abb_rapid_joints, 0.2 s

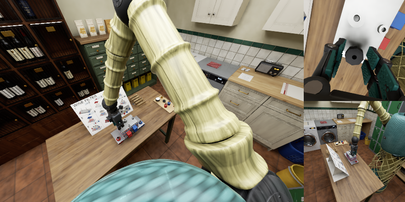R joints 130 -8 26 113 140 23 125, 609 39 150, 0 0 -100, -90 -43 0, 44. Torso joints 820. Base. Camera 126 -31 812, 66 -27 -70, -38 -92 0
MoveAbsJ [130.1,-7.9,25.5,113.3,140.4,22.9,124.6], vmax, fine, tool0;
g_MoveTo 43.5;
Set_torso [820.4];
Set_base [0.0,0.0,0.0];

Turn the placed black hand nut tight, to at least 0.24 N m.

MoveAbsJ [130.0,-7.8,25.7,113.2,140.1,23.2,124.1], vmax, fine, tool0;
g_MoveTo 43.6;
Set_base [0.1,0.0,0.0];
